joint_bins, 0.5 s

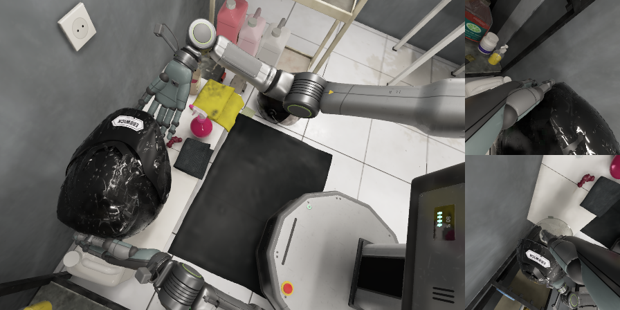R joints 49 15 60 79 -84 112, 805 -58 671, 13 96 23, 5 23 -97, 37, tips 66 124 88, 31 167 120, 5 189 113, -21 172 116, -47 146 101. L joints 17 2 99 9 -46 100, 763 167 547, 69 -71 -13, -61 -67 42, 44, tips 82 -104 104, 39 -160 125, 7 -172 132, -26 -162 126, -56 -136 110. Torso joints 383. Camera 542 159 1166, 2 -40 -92, -91 -38 14

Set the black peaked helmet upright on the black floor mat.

98 116 183 115 123 153 49 128 128 128 128 128 128 128 128 128 128 128 128 128 128 128 94 125 163 131 125 121 108 128 128 128 128 128 128 128 128 128 128 128 128 128 128 128 128
